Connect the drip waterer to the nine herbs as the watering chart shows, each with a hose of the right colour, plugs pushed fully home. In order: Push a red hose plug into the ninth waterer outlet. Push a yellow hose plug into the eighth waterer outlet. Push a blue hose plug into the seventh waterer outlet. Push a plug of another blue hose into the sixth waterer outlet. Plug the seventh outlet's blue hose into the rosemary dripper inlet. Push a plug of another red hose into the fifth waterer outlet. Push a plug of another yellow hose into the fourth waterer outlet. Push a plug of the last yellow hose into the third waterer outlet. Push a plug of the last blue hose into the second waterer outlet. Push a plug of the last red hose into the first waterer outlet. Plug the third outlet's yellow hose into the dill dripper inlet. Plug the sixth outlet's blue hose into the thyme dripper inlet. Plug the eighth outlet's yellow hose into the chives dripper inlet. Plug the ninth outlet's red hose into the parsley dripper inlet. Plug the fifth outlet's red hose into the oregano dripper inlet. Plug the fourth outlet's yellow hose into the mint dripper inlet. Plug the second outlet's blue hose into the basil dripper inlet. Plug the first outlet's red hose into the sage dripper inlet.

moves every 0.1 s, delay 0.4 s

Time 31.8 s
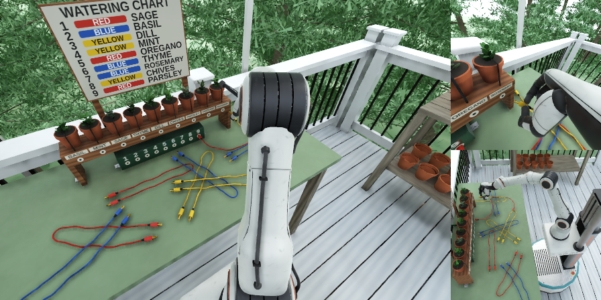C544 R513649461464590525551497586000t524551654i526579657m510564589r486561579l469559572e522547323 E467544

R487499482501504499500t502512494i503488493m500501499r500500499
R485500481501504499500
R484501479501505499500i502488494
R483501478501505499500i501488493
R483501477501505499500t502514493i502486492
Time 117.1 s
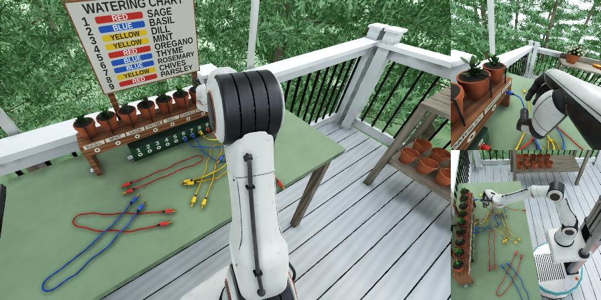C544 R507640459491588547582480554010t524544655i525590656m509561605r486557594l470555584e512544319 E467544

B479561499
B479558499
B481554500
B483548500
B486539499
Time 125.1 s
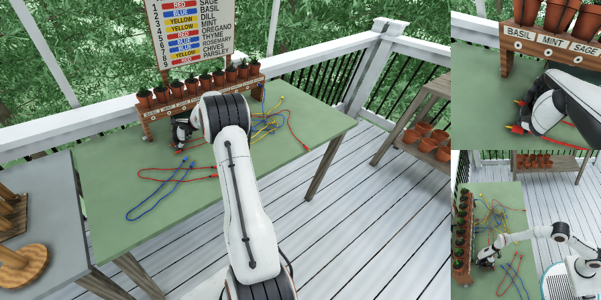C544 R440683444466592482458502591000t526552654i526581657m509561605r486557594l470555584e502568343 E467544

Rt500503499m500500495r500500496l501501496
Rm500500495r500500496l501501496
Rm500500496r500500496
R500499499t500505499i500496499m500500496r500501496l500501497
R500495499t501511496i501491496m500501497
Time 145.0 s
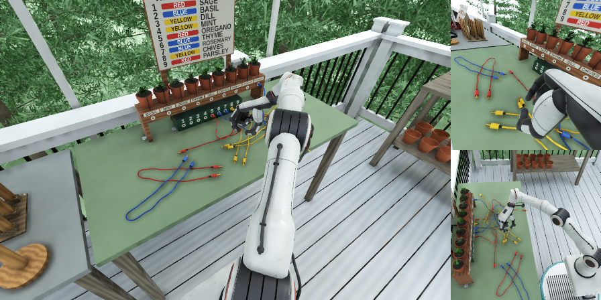C544 R522659437480591463408496540010t524544655i525590656m509562605r486557594l469555585e541585353 E467544

R500500497499499499500
hold
hold
hold
R498503489500502500500
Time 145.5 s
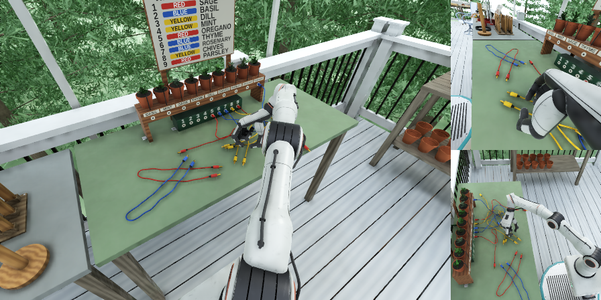C544 R527673430492590457402500517010t524544655i525590656m509562605r486557594l469555585e541597358 E467544

R495507479500504500500
R494508472500505500500
R494509472500505500500
R496509478
R498509489
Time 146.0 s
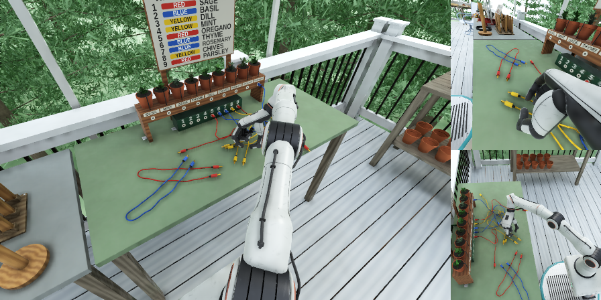C544 R527674428492590457402500518010t524544655i525590656m509562605r486557594l469555585e541594357 E467544

R500506498
R500504500
R502501499500499500500
R505501497500496500500
R508501497500494500500
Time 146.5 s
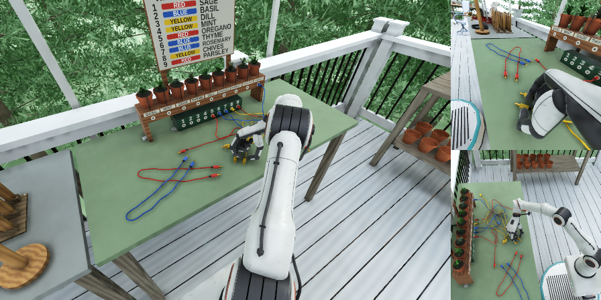C544 R524679417489590457403500524010t524544655i525590656m509562605r486557594l469555585e540579351 E467544

R508502498500494500500
R506504498500496500500
R502504498
R499503499
hold
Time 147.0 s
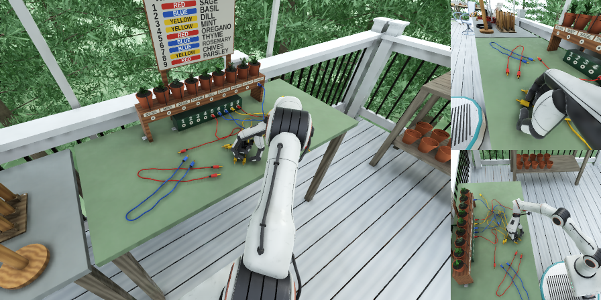C544 R526681417491590456402500519010t524544655i525590656m509562605r486557594l469555585e541583352 E467544

hold
Rt499500500
Rt499504500i500495500
hold
Ri501495500
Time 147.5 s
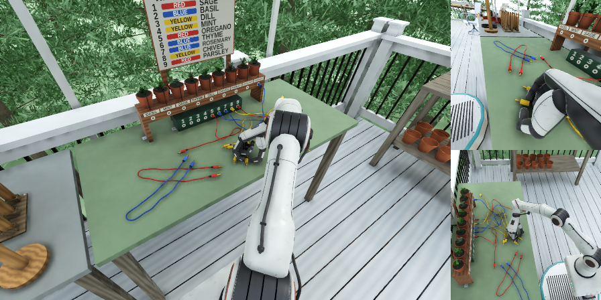C544 R528683417493589456401500515010t525544655i525590656m509562605r486557594l469555585e541585353 E467544

Rt500503500i501495500
Ri501495500
Rt499503500i500495500
Rt499503500i500495500
Rt500500499i500499499
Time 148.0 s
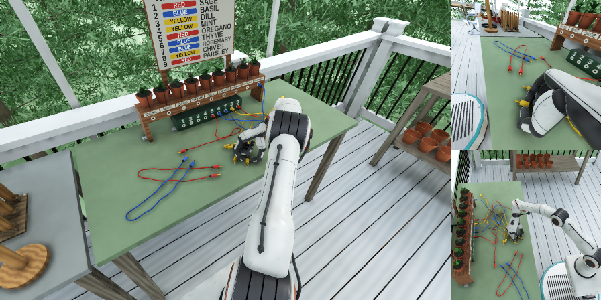C544 R528683417493589456401500515004t525548655i525586656m509562605r486557594l470555585e541585353 E467544

Rt500502498i500497498m500500496r500500496l501501497
Rl501501496
Rt500504499i501496499m500500495r500500496
Rt500502500i500498499m500500495r500500496l500501497
Rr500500496l500500497
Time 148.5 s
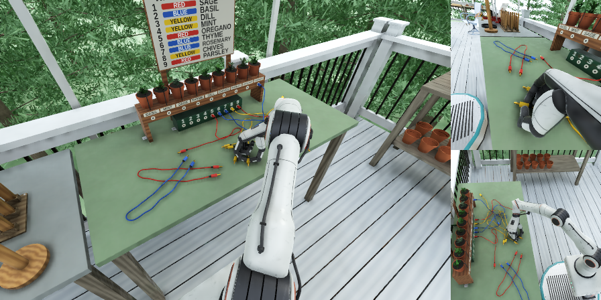C544 R528683417493589456401500515000t525550655i526581657m509562605r486557594l469555585e541585353 E467544

Rm500500497r500501497l500500497
hold
R500496498t500506498i501495498
R500492498t501511496i502490495m500500499r499501499l500501499
R500488499m500501497r499501497l500501497
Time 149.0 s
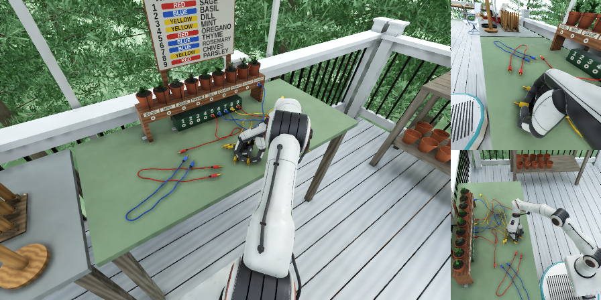C544 R528683417493589456401500515000t525550654i526580656m509562597r486557587l470557579e541585353 E467544

R499486499t501507497i501493497m500500496r500501496
R497478503500507500500m500500496r500501496l501501497
R495466508500518501500m500501497r500501497l500501498
R491461514501525502500t501508497i502492496m500501498r499502498
R485465522502527503500t501509496i502491495l500501499
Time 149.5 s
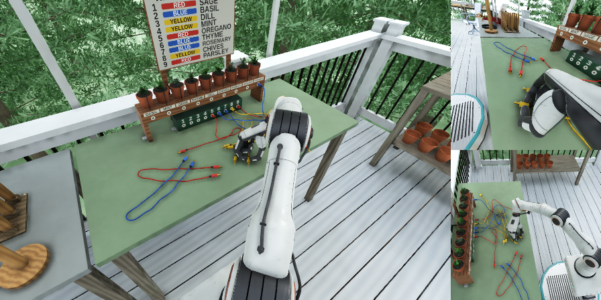C544 R528680417493590456401500515000t525551654i526579656m509563595r486559584l469558576e541584353 E467544

R481469527502527502500t501511495i502489494
R481470528502528502500t502513494i502488493r500501499
R480470528503528502500t502515493i503486492m500501499
R480470528504528502500t502516492i503485491
R479470528504528501500
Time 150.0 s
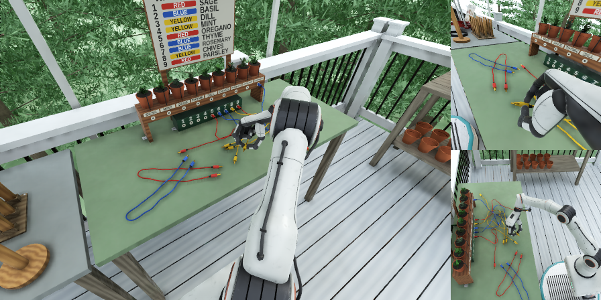C544 R523664424477589461412498547000t525551654i526579656m509563590r485561580l469559573e541571345 E467544

R479471529504528501500t502518491i502484491
R478475530504527501500i503484492
R475480532504528500500
R473487533504528499500
R473493533504527499500
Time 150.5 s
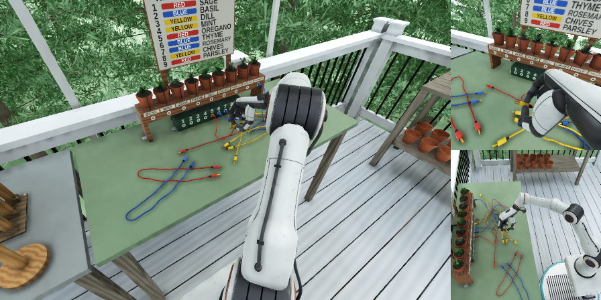C544 R511649441459589480447494584000t525551654i526579656m509564589r486561579l469560572e535558335 E467544

R476497529504523499500
R482498522504518499500
R486499516503514499500
R487499514503513499500
R487500514503512499500
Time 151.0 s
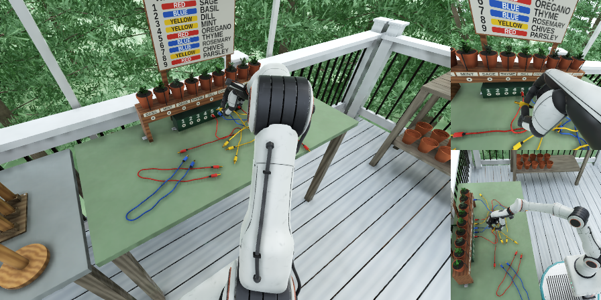C544 R498640459454589503490491599000t525552654i526579656m509564589r486561579l469560572e525551328 E467544

R490502511502510499500
R494504507502507499500
R495505504502506499500
R495506503501506499500t502516492i503486492
R495506504501506499500t502517492i503485492
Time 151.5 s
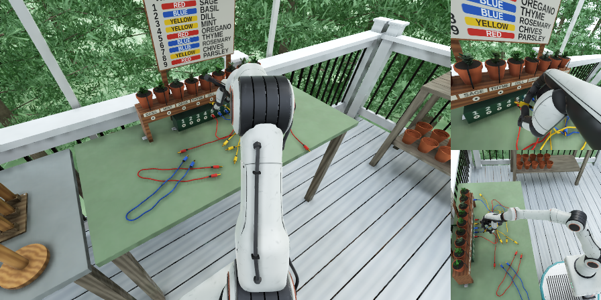C544 R490640471458589520520488597000t525552654i526579656m509564589r486561579l469560572e518551329 E467544

R496506504501506499500t502516492i502486492
R496505504501506500500t502517492i502485492
R496505504500506500500t502518491i503484491
R496506504500506500500t502514493i502488494m500500499r500501499l500500499
R497508501501507500500t501509495i501492496m500500498r500501498
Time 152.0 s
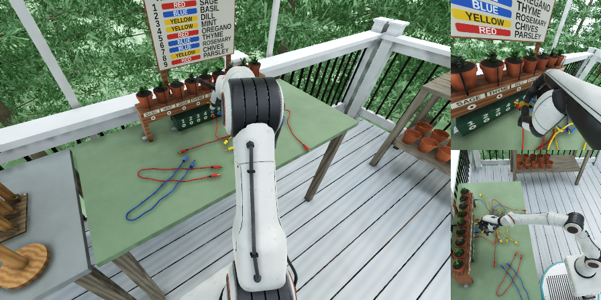C544 R487643475462589527533486593000t525552654i527579656m509564589r486561579l469560572e514553331 E467544

R500510499501507499500t501508496i501493497m500500499
R501511498501507499500t502510495i502491496r499500500l501500500
R500512498501508500500t502509496i502492496m500500501
R500512497501508500500t502511495i502490495r500500501l501500501
R500511498501508499500
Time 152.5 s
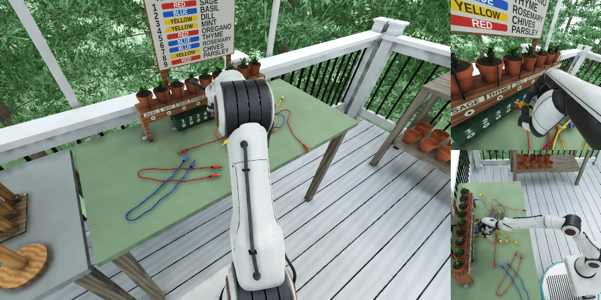C544 R484648478466588532544485588000t525551654i526579656m509564588r486562578l468560571e511555333 E467544

R499511498501508499500t501508496i501493496
R499523496501514499500t501510496i501492496
R500537494501521499500t501508496i501493496
R495544501502522498500t501510496i502491496
R490542512502519498500t501512495i502490495m500500501
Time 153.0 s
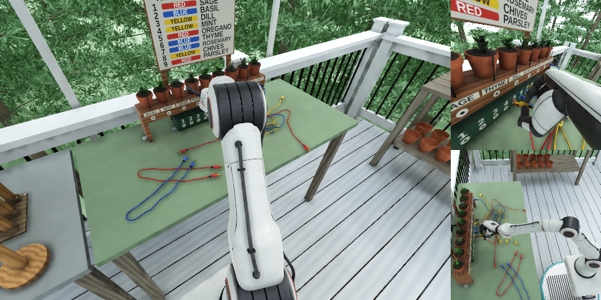C544 R485654477471588537555483582000t525551654i526579657m509564588r485562579l468560572e508557334 E467544

R490530511501513498500t501513494i502488494
R496511503500505499500t502515492i502486492
R500499499t502517491i503485491
Ri503484491
Rt502513494i502488494m500500499r500500499
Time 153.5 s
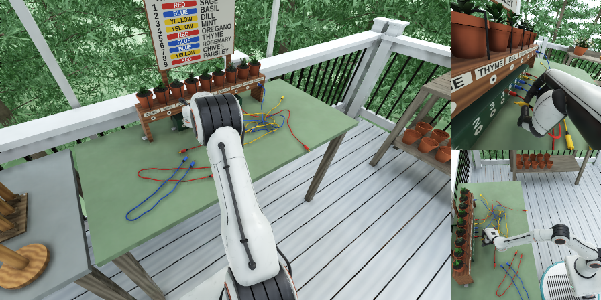C544 R484674479488588547579480558000t525551655i526579657m509564588r486562579l468560572e497571344 E467544

Rt501508496i501493497l500500499
R500499501500501499500
R497499508498505498500l501500500
R493501513496507498500
R491501512t502510496i502491496m500500501
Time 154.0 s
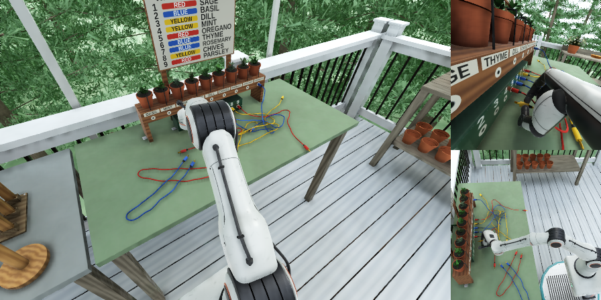C544 R483677480491588547581479554000t525552654i526579656m509564589r486562579l468560572e495574346 E467544

R493499508t502511495i502490495r500500501
R497498505t502513493i502488493
R498498504t502511495i502490495r499500500
R498498503t501508496i501493496m500500499
R497497501
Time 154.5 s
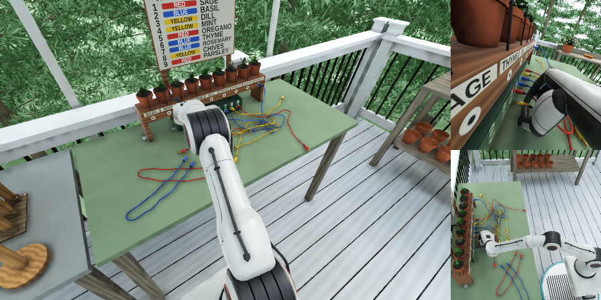C544 R480678485496590544585479549000t525551655i526579657m509564588r486561579l469560571e492582349 E467544

R497497502t501509496i501492496
R498498502t501508496m500500501
R498498502t502509496
R497498503t502511495i502490495
R497498503t503513494i503488494
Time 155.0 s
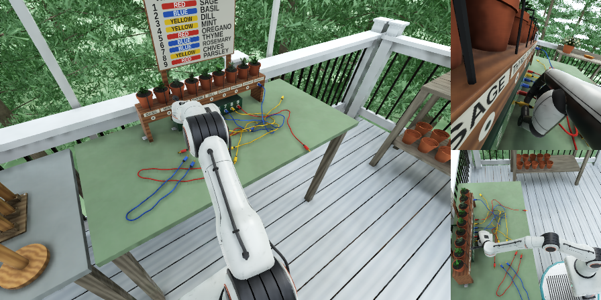C544 R479677487496589545584479549000t525551654i526579657m509564588r485561579l469560572e491585350 E467544

R497498503t503515493i503486493
Rt503516492i502485492
Rt503517491i502483491
Ri503484491
hold
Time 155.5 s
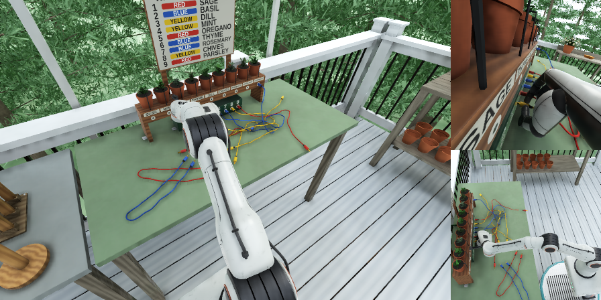C544 R478677488496589545584479549000t524552654i526579656m509564589r485561579l469560572e490587351 E467544

hold
Rt503513493i503488493
R500499499t501505498i501496498
Rt500499500i500501500l500500501
R500499499t500498500l500500501
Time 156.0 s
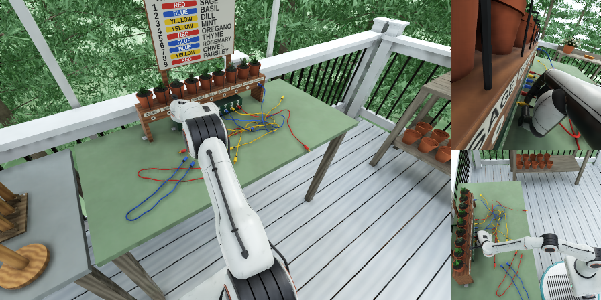C544 R477677489496589545584479549000t524552654i526579657m509564589r485561579l469560572e490587351 E467544

R503500495501499500500t500498500i499502500l501500500
R507500491502497501500t500497500i499502500l501500499
R509499489503496502500t500496500i499505500m500499502r500499502l501499501
R508499489502496502500i499505499m500499508r500500505l501497506
R504500492501497501500t500499500m500499508r500499506l501498505
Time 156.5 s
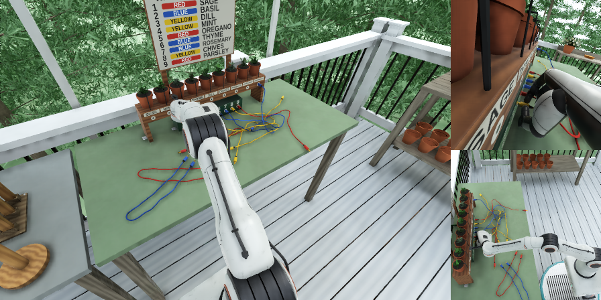C544 R477676489496589545584479549000t524551654i526580657m509564589r485561579l468560572e490587351 E467544

Ri500501500m499500509r501495507l501498507
Rt500501500m499499507r501496506l501499506
Ri500499500m500498506r500499506l501499506
Rt500503500i500497500m500499504r500501505
Rt500505500i500495500
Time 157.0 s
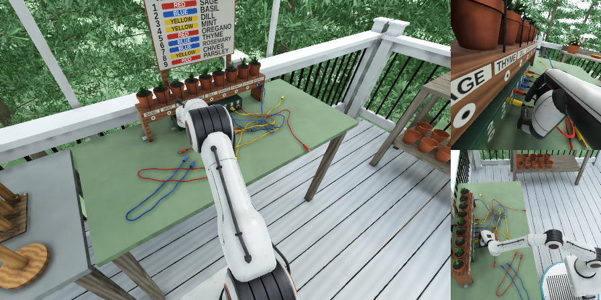C544 R480677485491587548582479554007t524546654i525586656m509563595r485561583l469557576e493578348 E467544

Ri500495500
Rt500503500i501495500m500501501
Rt500502500i501494500
Rt500503500i501494500
Rt500503500i500494499
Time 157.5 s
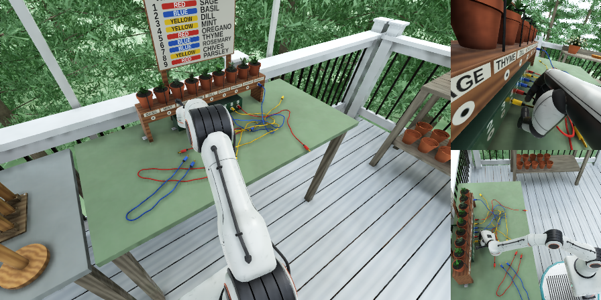C544 R480677484491587548581479554002t524550654i525585657m509561604r486557593l470556584e493578348 E467544

Rt500504500
Rt500504500i500499499
R499498501t501503498i501495497m500500499r500500499
R497498502t501503498i501494497m500500497r500500497l501500498
R495497503m500500496r500500496l501501497
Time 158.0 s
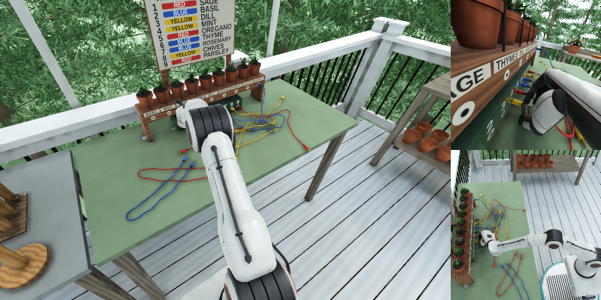C544 R480677484491588548582479554000t524554655i526577657m509562605r486557593l470556584e493578348 E467544

R493496504m500500496r500501496l500501497
R491496506t501504498i501494498m500500496l500501497
R490496506t501505498m500500497r499501497
R489496507i501493497m500500497r499501497l500500498
R491497507t502506497m500500497l500500498
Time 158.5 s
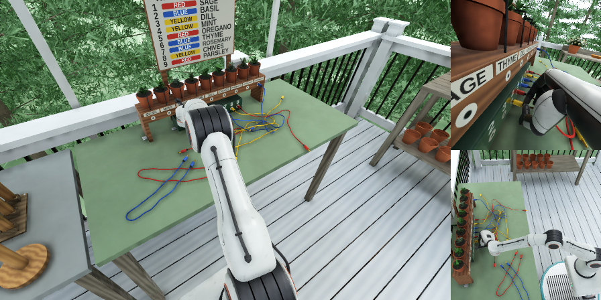C544 R480677485491588547582479554000t523555655i526576657m509562602r486557591l470556582e493579348 E467544

R492498507i502492496r500501498l501500498
R492499506t502507497i502491496m500501498r500501498l501501498
R492499506
Rt502508496i502490495m500501497r500501498l500501498
hold
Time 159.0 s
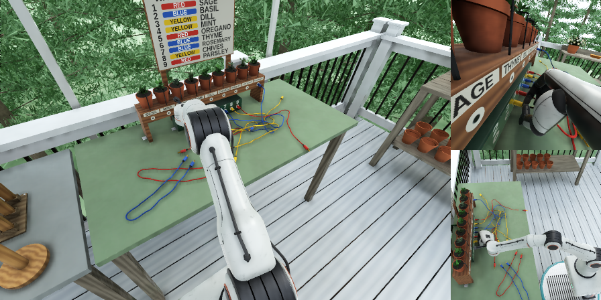C544 R478676487491588547582479553000t523555655i526576657m509562597r486559586l469557579e492581349 E467544

Rt502509496i502489495m500500497r500501497l500500498
R492499506
R496499502t502505497i501494496m500499502r500499501l501499501
R500499498t501496500i499505499m500497506r500499503l500499502
R501499497t501489502i499512500m499499510r500499507l501498508
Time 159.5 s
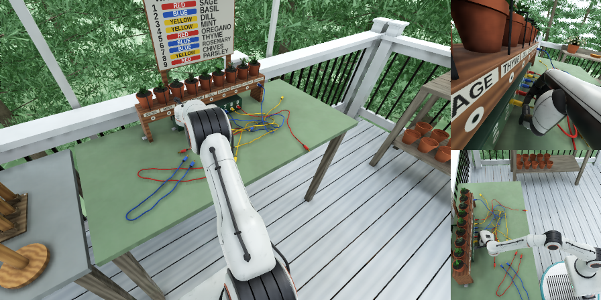C544 R478676487491587548582480553000t524555654i526576657m509563593r486560583l469558575e492581349 E467544

R501496497t500488501i498512500m499500506r500499505l500499505
R502481494499495500500t500493500m500500503
R504464490499488501500m500500503r500500503l500500502
R511456484498481502500l501499504
R517464480497477502500m500500503r500500503
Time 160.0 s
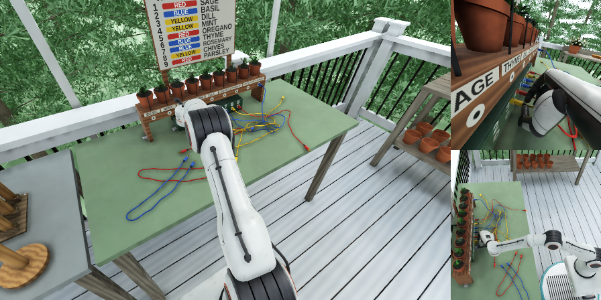C544 R479676486491587548582479554003t525548655i525585656m509561600r486559587l469556580e493579348 E467544

R515472484498481502500i500499500m500501503r500499502
R509482491498487502500m500501502r500499502
R505487495498490501500
R506486495498491501500
R507486494498492501500
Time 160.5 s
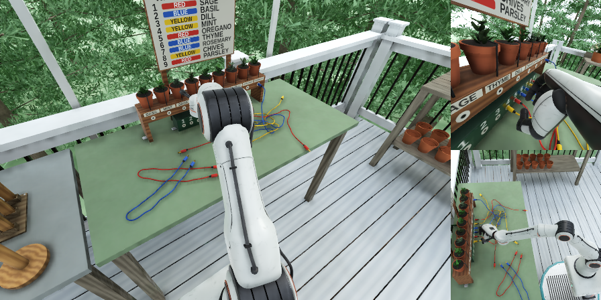C544 R483659479476588541563482576010t524544654i525590656m509561604r486558592l470555584e503562338 E467544

R506486495499492501500
R506488495499492501500
R506490495499493501500
R506492496500494500500
R505493496500495500500
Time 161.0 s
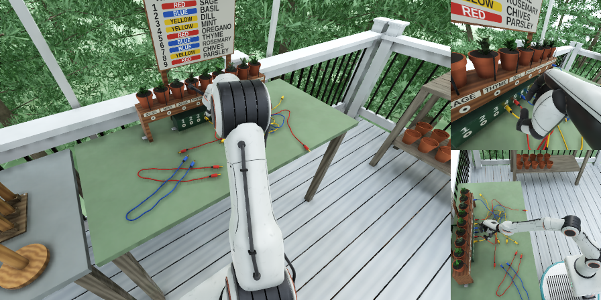C544 R485652476469589533550486585010t524544654i525589656m509562605r486557593l470555585e510555333 E467544

R505492496499495500500
R505491496499495500500
R504491496499494501500
R504492496499494501500
R505492496500494500500
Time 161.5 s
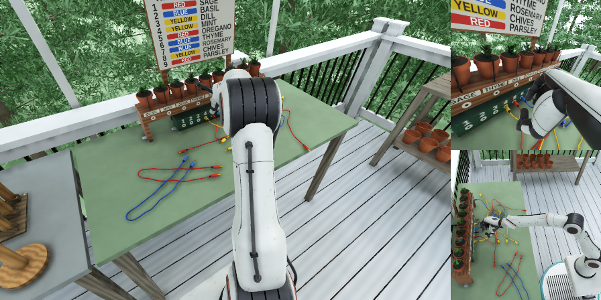C544 R488647474464589528538487591010t524544654i525589656m509562605r486557593l470555585e514553331 E467544

R506492495500494500500
R510493492499492501500
R514493490498489501500
R515494489498488500500
R516494489499488500500
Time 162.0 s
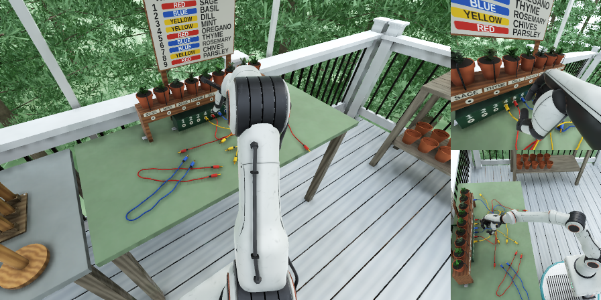C544 R491643472461589523528488595010t524544654i525589656m509562605r486557593l470555585e517552329 E467544

R519500487498485501500
R526508482497479501500
R528520481496475500500
R525531484496473500500
R518539488496473500500
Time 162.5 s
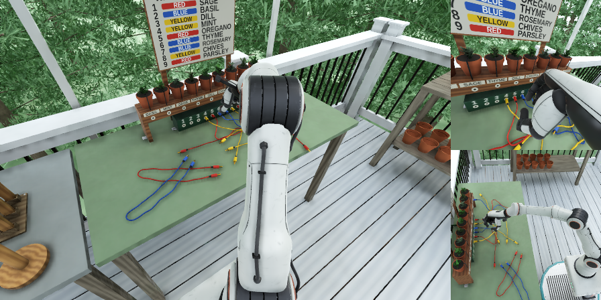C544 R498640466457590512508491599010t524544654i525589656m509562605r486557593l470555585e522551329 E467544

R514542490496473499500
R512544491496475499500
R508548494497480499500
R504539496498487499500
R501519497498494500500
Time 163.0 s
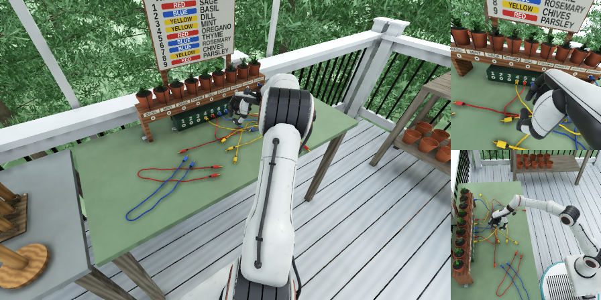C544 R510655458459590486461496592010t524544654i525589656m509562605r486557593l470555585e533563340 E467544

hold
R501499498
hold
R495501497500499500500
R485503492500496500500
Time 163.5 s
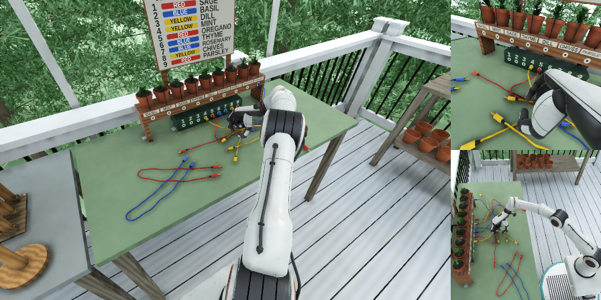C544 R513673455466590472438500578010t524544654i525589656m509562605r486557593l470555585e538584353 E467544

R478506487501493500500
R476507486501492499500
R477506487500492499500
R477506487499492500500
R477507486500493501500
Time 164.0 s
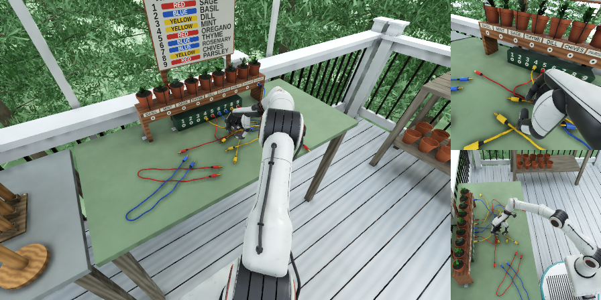C544 R511674453466589471436501577010t524544654i525589656m509562605r486557593l470555585e537584354 E467544

R476507486500493500500
R480506489500494500500
R490508494
R498507498
R501504499
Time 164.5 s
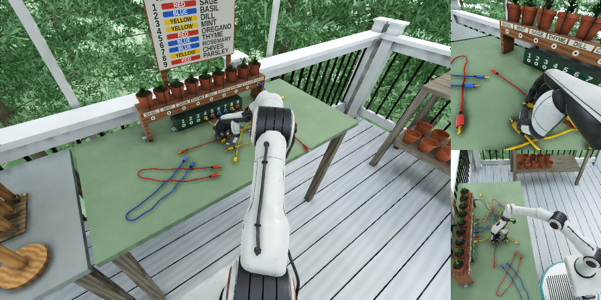C544 R498679446471590467425500566010t524544654i525589656m509562605r486557593l470555585e531582354 E467544

R502504500
R505504504
R508503507t498500500
R509502508t497499500
R508499509t499500500
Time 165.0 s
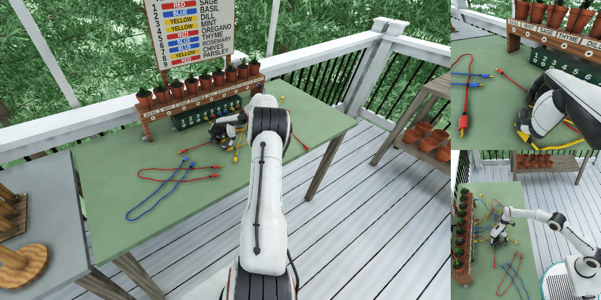C544 R494682443473590465422501562010t526544654i525589656m509562605r486557593l470555585e529583355 E467544

R508498509
R508499510
R506500511
R503501510
Ri500501501
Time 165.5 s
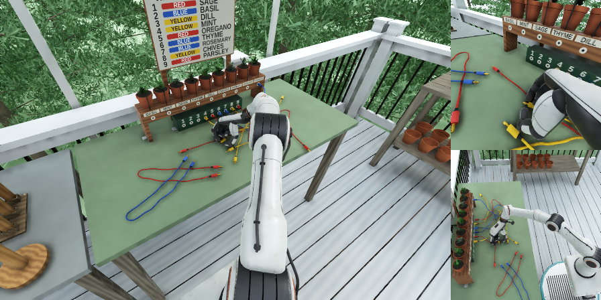C544 R497683447473590465422501562010t524544654i525589656m509562605r486557593l470555585e531589357 E467544

hold
hold
R499496499t500499501i499501501
R500492499
R502493502
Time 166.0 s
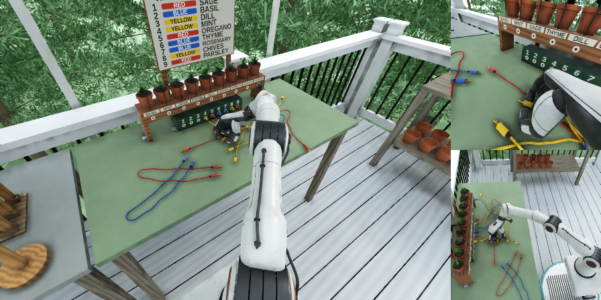C544 R499683452473590465422500562009t524545654i525589656m509562605r486557593l470555585e532597360 E467544

R504496505
R503503503
R501507500
R500505499i500500499
hold
